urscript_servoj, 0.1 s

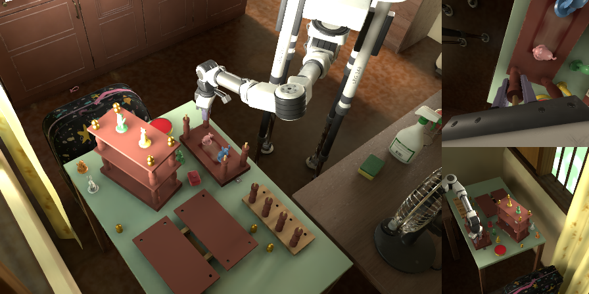R joints 2 99 105 121 -90 -72 -32, 448 -357 100, 0 0 -100, 100 1 0, 24. Torso joints 666. Base. Camera 1466 -3 1276, -59 -17 -79, -33 94 5
servoj([0.0338, 1.7269, 1.8383, 2.1051, -1.5710, -1.2636, -0.5567])
rq_move(200)
set_torso([0.666])
set_base([0.000, 0.000, 0.0000])

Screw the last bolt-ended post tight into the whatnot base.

servoj([0.0329, 1.7228, 1.8377, 2.1053, -1.5669, -1.2656, -0.0504])
rq_move(254)
